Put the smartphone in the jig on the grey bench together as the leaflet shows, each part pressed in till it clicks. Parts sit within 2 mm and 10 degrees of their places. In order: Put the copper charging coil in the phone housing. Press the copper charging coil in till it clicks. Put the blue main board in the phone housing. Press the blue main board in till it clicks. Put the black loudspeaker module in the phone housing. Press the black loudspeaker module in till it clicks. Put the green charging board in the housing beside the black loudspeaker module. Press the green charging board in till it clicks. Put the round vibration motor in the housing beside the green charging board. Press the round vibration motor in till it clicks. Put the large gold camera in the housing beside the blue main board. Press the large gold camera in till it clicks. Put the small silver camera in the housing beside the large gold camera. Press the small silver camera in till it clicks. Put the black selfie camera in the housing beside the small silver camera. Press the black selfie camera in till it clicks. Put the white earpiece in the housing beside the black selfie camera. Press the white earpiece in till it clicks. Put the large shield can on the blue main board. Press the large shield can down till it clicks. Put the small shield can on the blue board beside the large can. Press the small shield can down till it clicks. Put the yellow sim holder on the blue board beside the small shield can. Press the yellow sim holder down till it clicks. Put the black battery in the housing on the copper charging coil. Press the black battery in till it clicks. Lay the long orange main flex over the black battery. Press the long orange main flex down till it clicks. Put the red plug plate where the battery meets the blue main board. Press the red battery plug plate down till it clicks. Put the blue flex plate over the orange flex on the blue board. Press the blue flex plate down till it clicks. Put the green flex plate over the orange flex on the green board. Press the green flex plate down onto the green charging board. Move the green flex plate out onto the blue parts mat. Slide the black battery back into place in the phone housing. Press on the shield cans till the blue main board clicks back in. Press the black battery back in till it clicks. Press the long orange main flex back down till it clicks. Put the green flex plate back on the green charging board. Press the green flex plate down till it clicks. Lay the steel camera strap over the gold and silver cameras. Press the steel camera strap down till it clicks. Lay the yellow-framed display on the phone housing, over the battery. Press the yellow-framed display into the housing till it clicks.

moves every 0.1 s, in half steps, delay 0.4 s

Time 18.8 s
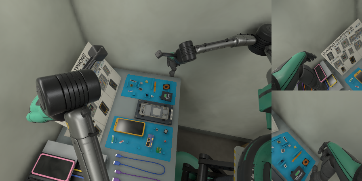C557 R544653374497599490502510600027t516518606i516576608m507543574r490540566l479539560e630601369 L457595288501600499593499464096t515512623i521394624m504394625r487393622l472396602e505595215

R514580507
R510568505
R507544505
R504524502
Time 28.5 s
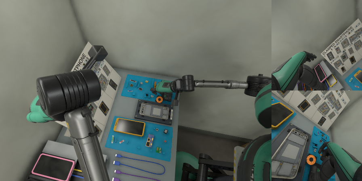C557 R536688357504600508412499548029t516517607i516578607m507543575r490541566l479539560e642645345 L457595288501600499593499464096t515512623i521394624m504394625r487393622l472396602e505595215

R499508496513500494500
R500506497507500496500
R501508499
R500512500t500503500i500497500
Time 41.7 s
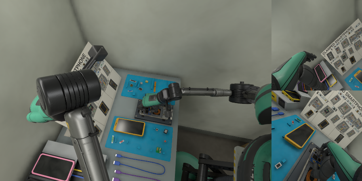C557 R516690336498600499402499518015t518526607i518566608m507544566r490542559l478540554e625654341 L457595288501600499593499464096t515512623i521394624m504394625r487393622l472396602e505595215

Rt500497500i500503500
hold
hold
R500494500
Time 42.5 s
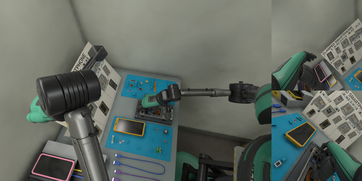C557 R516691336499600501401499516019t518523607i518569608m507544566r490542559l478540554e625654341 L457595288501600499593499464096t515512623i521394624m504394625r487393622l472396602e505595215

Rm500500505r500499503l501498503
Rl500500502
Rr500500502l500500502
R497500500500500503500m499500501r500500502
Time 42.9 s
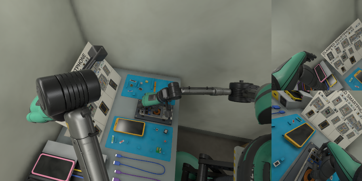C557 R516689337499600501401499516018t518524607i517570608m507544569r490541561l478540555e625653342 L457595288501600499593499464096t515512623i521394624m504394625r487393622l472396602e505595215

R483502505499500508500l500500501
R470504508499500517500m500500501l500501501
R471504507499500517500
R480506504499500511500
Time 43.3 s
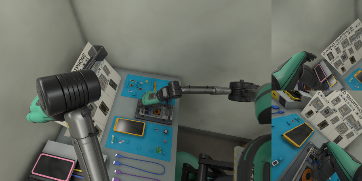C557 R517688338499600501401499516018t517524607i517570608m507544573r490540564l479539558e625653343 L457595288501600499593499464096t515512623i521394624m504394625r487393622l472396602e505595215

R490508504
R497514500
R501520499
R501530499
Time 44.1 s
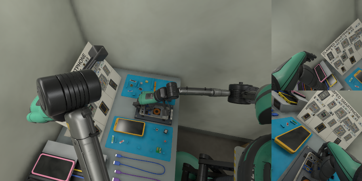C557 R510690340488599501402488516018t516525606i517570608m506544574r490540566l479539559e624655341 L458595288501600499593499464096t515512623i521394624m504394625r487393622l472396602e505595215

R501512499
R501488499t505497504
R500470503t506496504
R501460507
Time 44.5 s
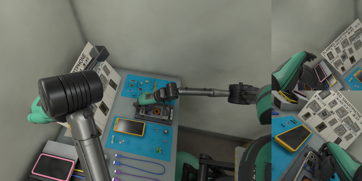C557 R510691340489599500402489516016t514526604i517570608m506544574r490540566l479539560e624655341 L458594288500600500593499464096t515512623i521394624m504394625r487393622l472396602e505595215

R505472506t499500499
R504488502
hold
Rt499501499
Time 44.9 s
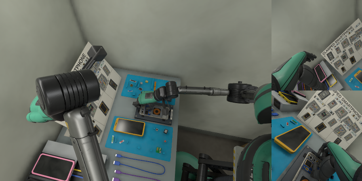C557 R510688340489599500402489516018t519524608i517570608m506544574r490540566l479539560e624654342 L457595288501600499593499464096t515512623i521394624m504394625r487393622l472396602e505595215

hold
hold
R509498489500490500500t499501499i500498499
R517496477499476499500t500503499i501496499m500500497r500501498l500500498
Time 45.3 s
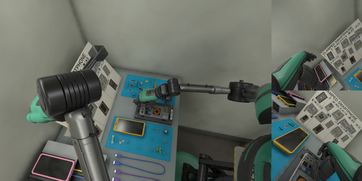C557 R511685341488599500402488516018t518524607i517570608m506544574r490540566l479539560e624653343 L458595288501600499593499464096t515512623i521394624m504394625r487393622l472396602e505595215

R531496462499458496500t500501500i500499500m500499500r500501500l501500500
R539498450500446494500t500503500i500498500m500500498r500500499l500500499
R545498445500440494500t500500501i500501501m500500502r500500502l500500501
R546500443500438494500m500500501
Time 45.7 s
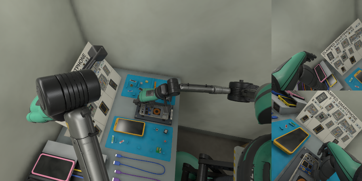C557 R511685340488599500402488514017t517525606i517570608m506544574r490540566l479539560e625653343 L457595288501600499593499464096t515512623i521394624m504394625r487393622l472396602e505595215

R546500441500438494500i500501500
R545500442500438494500t500499500
R545498442502438496500
R545500442502438496500
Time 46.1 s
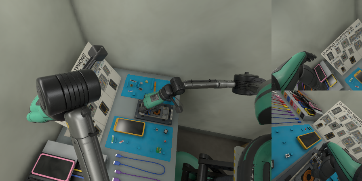C557 R519684331492600497403491478013t517527606i517567608m506544573r490540565l479539559e629646350 L457595288501600499593499464096t515512623i521394624m504394625r487393622l472396602e505595215

R542506447502444496500
R535510455502454496500
R525510470500468497500
R514508482501482499500
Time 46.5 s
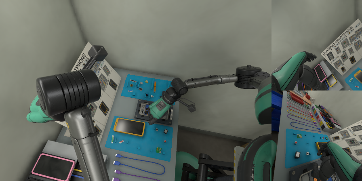C557 R528684319496600497422495438015t517526606i517568608m506543574r490540566l479539559e630640354 L457595288501600499593499464096t515512623i521394624m504394625r487393622l472396602e505595215

R505504493500492500500
hold
hold
hold
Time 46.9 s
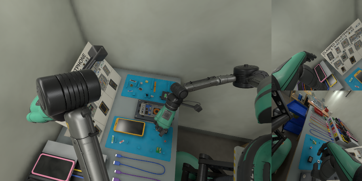C557 R536686309499600498447498416015t517526606i517568608m506543574r490540566l479539559e627640355 L457595288501600499593499464096t515512623i521394624m504394625r487393622l472396602e505595215

hold
R507516499
R511530498
R509530498
R503520497t500503500i500497500
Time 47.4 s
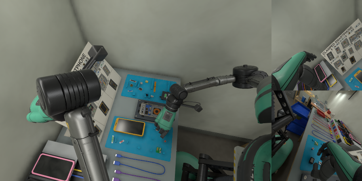C557 R536687309499600498450498414015t517526606i517568608m506543574r490540566l479539559e627640355 L457595288501600499593499464096t515512623i521394624m504394625r487393622l472396602e505595215

R500510500t500505500i500495500
hold
Ri501495500
Ri501495500
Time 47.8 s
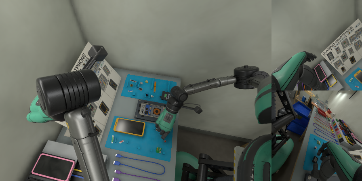C557 R538691308499600498450498414015t517526606i517568608m506543574r490540566l479539559e628641354 L457595288501600499593499464096t515512623i521394624m504394625r487393622l472396602e505595215

Ri500499500
Rt501500499i500499499m500500499r500500499
Rt501502498i500497498m500500497r500500497l500500497
Rl501500497
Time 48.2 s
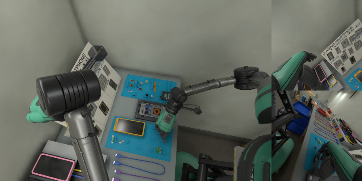C557 R538693308499600498449498414008t517530607i518563608m506543574r490540566l479539559e629641354 L457595288501600499593499464096t515512623i521394624m504394625r487393622l472396602e505595215

R500494500t500503499i501495499m500500497r500500497
R500486500m500500497r500500497l501501498
R501478504500510500500i501495498m500500497l500500498
R499474511501522499500t500503498m500500497r499500497l500500498
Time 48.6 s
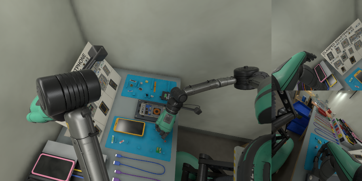C557 R538693308499600498449498414008t518530606i518562608m507543573r490541565l479539559e629641354 L457595288501600499593499464096t515512623i521394624m504394625r487393622l472396602e505595215

R502472520501536499500m500500497r499500497l500500498e528482505
R501472526500546500500
R501480528500552500500m500501498r500501498l500501498
R502488530500554500500
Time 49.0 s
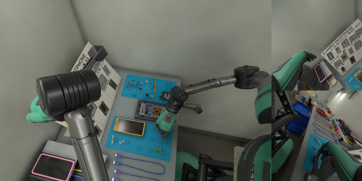C557 R538690309499600498447498415008t518530607i518562608m507543569r491540562l479540555e629640354 L457595288501600499593499464096t515512623i521394624m504394625r487393622l472396602e505595215

R502494530500554500500
R501500528500554500500m500500499r500501499
R501504528500554500500
R501506528500554500500e528532465
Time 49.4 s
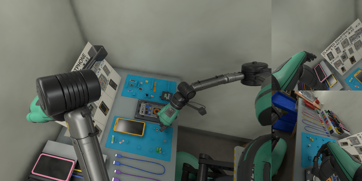C557 R538685314499600498423498436008t518530607i518562608m507544566r490540559l479540553e636635356 L457595288501600499593499464096t515512623i521394624m504394625r487393622l472396602e505595215

R503508527503554500500
R504512529501554499500
R501512526501548499500
R500512521500542500500
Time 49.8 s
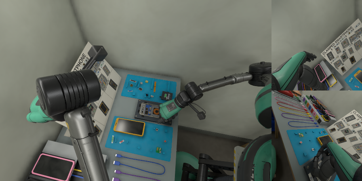C557 R538685320499600498404498470008t518530607i518562608m507544565r490542558l478541552e643635353 L457595288501600499593499464096t515512623i521394624m504394625r487393622l472396602e505595215

R501510513500528500500
R501508507501516499500
hold
hold
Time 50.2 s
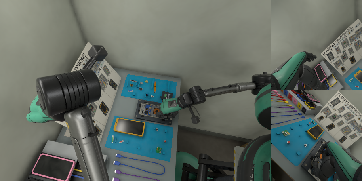C557 R539687326499600498400499508008t518530607i518562608m507544565r490542557l478541552e647643344 L457595288501600499593499464096t515512623i521394624m504394625r487393622l472396602e505595215

R500500500
hold
hold
R500504500
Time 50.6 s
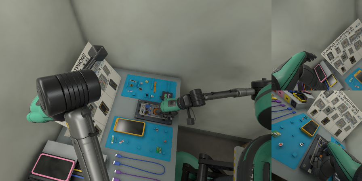C557 R539689328499600498403499523008t518530607i518562608m507544565r490542557l478541552e647647340 L457595288501600499593499464096t515512623i521394624m504394625r487393622l472396602e505595215

R500510500
R500512500
R500508500t499502499i500496498
Rt499501500i500499500
Rt500499500i500501500
R501502501t500498500i500502500
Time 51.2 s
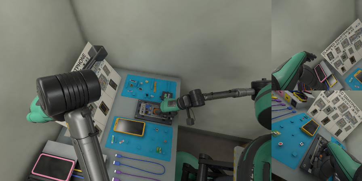C557 R539690329499600498403499522008t518530607i518562608m507544565r490542557l478541552e647647340 L457595288501600499593499464096t515512623i521394624m504394625r487393622l472396602e505595215

hold
R500500500t500499500
R500498500
R500492500
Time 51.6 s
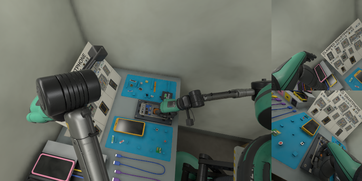C557 R539691329499600499403499522008t518530607i518562608m507544565r490542557l478541552e647647340 L457595288501600499593499464096t515512623i521394624m504394625r487393622l472396602e505595215

R500486500i500501500m500500501r500500501l500500501
R501484507m500499505r500500503l500499504
R503486513m500500506r500499504l500499503
R504490510t500501500m500500506
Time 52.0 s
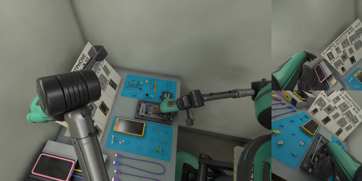C557 R539691329499600498403499522010t518529607i518564608m507544565r490542557l478541552e647647340 L457595288501600499593499464096t515512623i521394624m504394625r487393622l472396602e505595215

Rm500500505r500500502l500500502
Rr500500502
Rr500500502
R496502498500500503500r500500502l501500502
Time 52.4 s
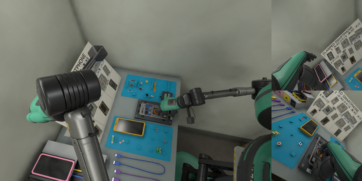C557 R539688330499600498403499522011t518529607i518565608m507543569r490541560l478540555e648646341 L457595288501600499593499464096t515512623i521394624m504394625r487393622l472396602e505595215

R480506496502500511500r500500502
R469510492504500520500r500500502
R476512494503500516500l500500501
R492516497r500499501l500499501
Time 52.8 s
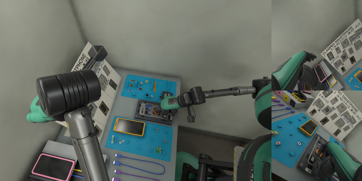C557 R539688331499600499403499522010t518530607i518565608m507543574r490541563l478540557e648646341 L457595288501600499593499464096t515512623i521394624m504394625r487393622l472396602e505595215

R499520499
R501524499t500499500
R501528501
R500532503t501498503
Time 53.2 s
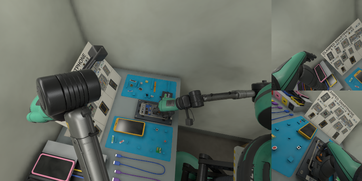C557 R534689330489599500403489522010t518530607i518565608m507543574r490541565l479540559e648648338 L457595288501600499593499464096t515512623i521394624m504394625r487393622l472396602e505595215

R497532503
R497528503500502500500t502497505
R498508504t502496505
R497486505t503496506
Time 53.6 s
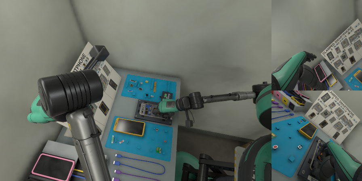C557 R535691329488599501403488522008t516531603i518565608m507543574r490540566l478539560e648649337 L458594288500600499593499464096t515512623i521394624m504394625r487393622l472396602e505595215

R498468507t502495506
R501460510
R505472506t499500499
Rt499502498
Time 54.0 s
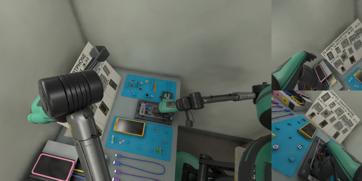C557 R535691329489599501403489523008t517532603i518565608m507543574r490540566l478539560e648649337 L458595288500600499593499464096t515512623i521394624m504394625r487393622l472396602e505595215

Rt499502498m500500501
hold
hold
hold
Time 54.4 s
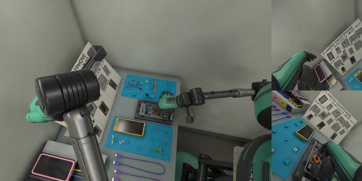C557 R534685331488599501403488523012t518527609i518565608m507543574r490540566l478539560e648647339 L457595288501600499593499464096t515512623i521394624m504394625r487393622l472396602e505595215

R498498483t500503500i500498500
R495500464500504497500t500502499i500497499m500500499r500500499l500500499
R491500439499506496500t500501500m499500500r500500501l501500500
R489500419498508494500t500500499r500500501
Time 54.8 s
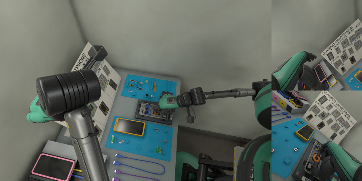C557 R534685331488599501403488523010t517529607i518565608m507543574r490540566l478539560e648647339 L457595288501600499593499464096t515512623i521394624m504394625r487393622l472396602e505595215

R489500409499508493500t500502499i500497499m500500498r500500499l500501499
R487498407499510493500t500501500i500500501m500501500r499500500l500501500
R486498408498510494500t500502499i500498499m500500499r500500499
R487500410498508494500t500501501i500500501m500500501r500500501l500500501
